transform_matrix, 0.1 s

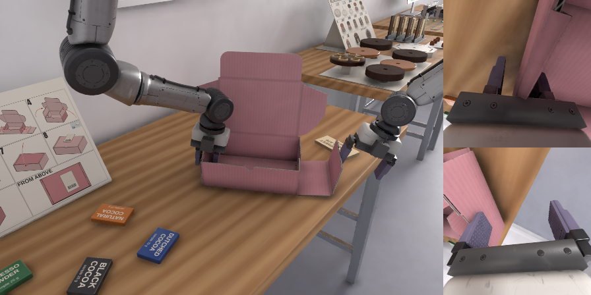R -11 -259 860, 16 29 -94, -45 -83 -33, 94. L 183 98 831, 8 14 -99, -47 -87 -16, 37. Base. Camera -633 305 1351, 83 -25 -49, -30 -95 -1
right matrix: 0.878 -0.451 0.163 -0.011 -0.480 -0.827 0.292 -0.259 0.003 -0.335 -0.942 0.860; gripper: 0.094
left matrix: 0.880 -0.469 0.079 0.183 -0.476 -0.868 0.145 0.098 0.001 -0.165 -0.986 0.831; gripper: 0.037
base: 0.000 0.000 0.000

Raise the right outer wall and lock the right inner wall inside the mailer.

right matrix: 0.877 -0.445 0.178 -0.003 -0.480 -0.816 0.322 -0.243 0.002 -0.368 -0.930 0.865
left matrix: 0.880 -0.469 0.082 0.183 -0.476 -0.866 0.153 0.101 -0.001 -0.173 -0.985 0.824
